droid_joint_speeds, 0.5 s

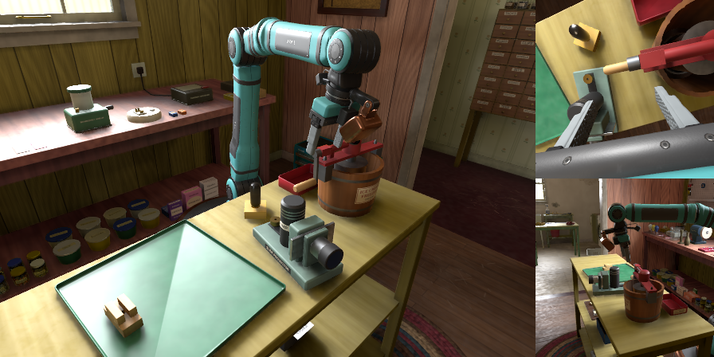R joints 35 2 88 -4 102 -10, 512 -331 242, -20 6 -98, 42 91 -3, 80. Camera 758 -1060 556, -43 77 -47, 87 49 1

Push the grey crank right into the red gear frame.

[0.00, 0.00, 0.00, 0.00, -0.01, 0.00, 0.27]
